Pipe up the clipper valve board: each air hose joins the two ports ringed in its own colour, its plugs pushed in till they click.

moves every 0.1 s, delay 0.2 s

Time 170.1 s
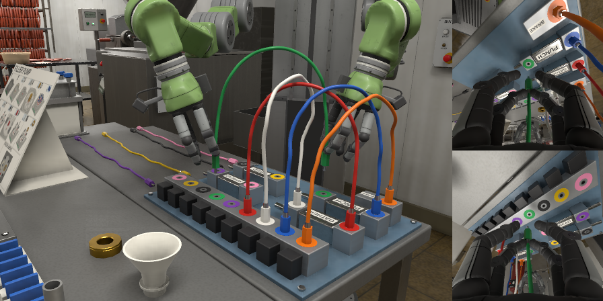C516 R493561427535594503492500600023t518481647i518519647m482510647r482491647e494502500 L557561434467594496508498400023t518520647i518480646m482493646r482512647e600519509

R500505502 L501505501
hold
hold
hold
hold
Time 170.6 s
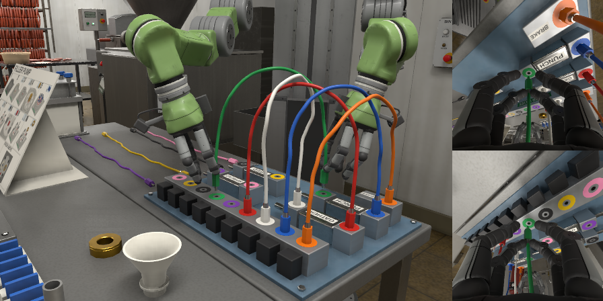C516 R493564427535594502492501600023t518481647i518519647m482510647r482491647e494503500 L557564434467594495508498400023t518520647i518480646m482493646r482512647e600520510

R501500501 L500500501
R501501502 L500501501
R501503503 L500502501
R501504503 L501503501
R501505503 L501505501
R501505503 L500505500
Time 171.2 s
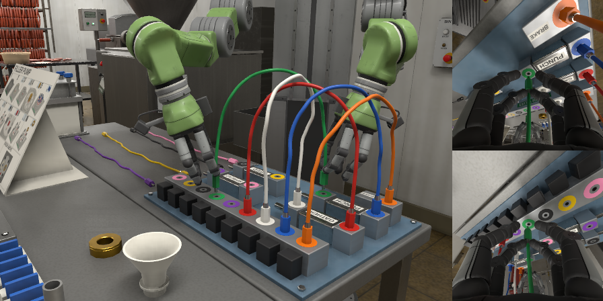C516 R493566428535594502492501600023t518481647i518519647m482510647r482491647e494504500 L557566434467594495508498400023t518520647i518480646m482493646r482512647e600521510

R501505502 L500505500
R501505501 L500505501
R501504501 L501505501
R500503501 L501504501
R500503501
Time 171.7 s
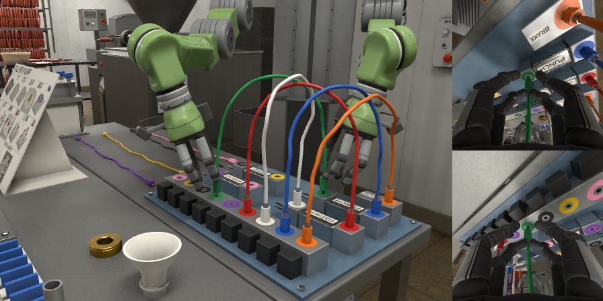C516 R494568428535594502492501600023t518481647i518519647m482510647r482491647e494505501 L557568434467594495508498400023t518520647i518480646m482493646r482512647e600521510

R500503501
hold
hold
hold
hold
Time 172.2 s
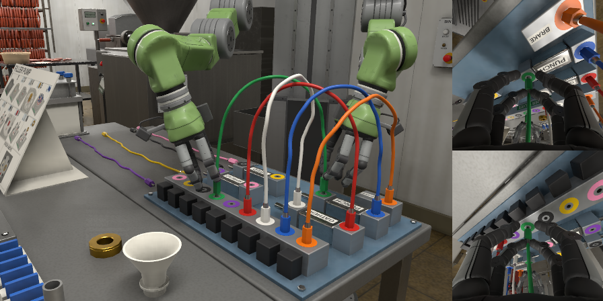C516 R494568428535594502492501600023t518481647i518519647m482510647r482491647e494505500 L557568434467594495508498400023t518520647i518480646m482493646r482512647e600521510

R500503501 L500503501
L500504501
R500504501 L501506502
L501509502
R500504502 L501512502
L501516503
L501518503
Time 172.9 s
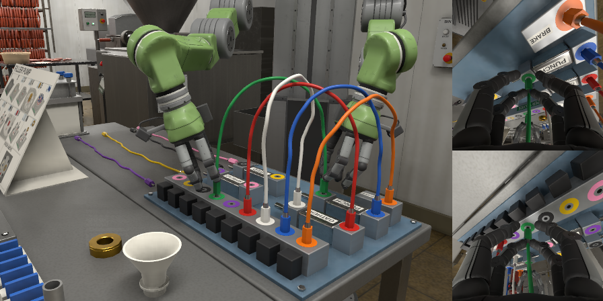C516 R494569428535594502492501600023t518481647i518519647m482510647r482491647e494505500 L557570434466594494508497400023t518520647i518480646m482493646r482512647e600522510

L501515503
L501516503
R500505501 L501515503502500497500
R500508501 L501512503
R500511501 L500509502
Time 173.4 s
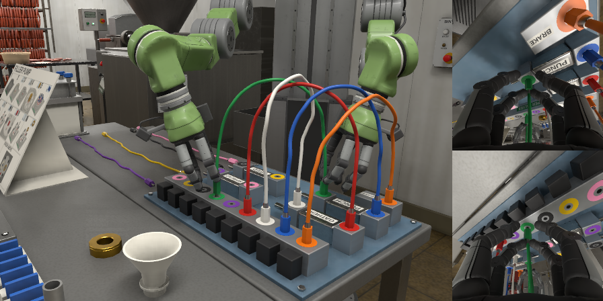C516 R494569428535594501492502600023t518481647i518519647m482510647r482491646e494505500 L557571434465593494508496400023t518520647i518480646m482493646r482512647e601522511

R501514501 L500505502
R501517503 L500501501
R501518503 L499499501
R500515504 L499498501
hold
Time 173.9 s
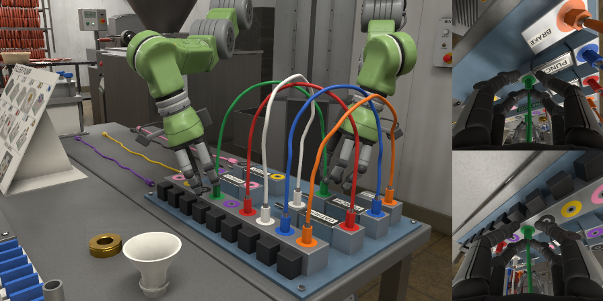C516 R494571428536593502492501600023t518481647i518519647m482510647r482491646e494505500 L557571434467594495508497400023t518520647i518480646m482493646r482512647e600522510

R501514503
R501509503
R501504502
R501501501
R501498501 L500498501
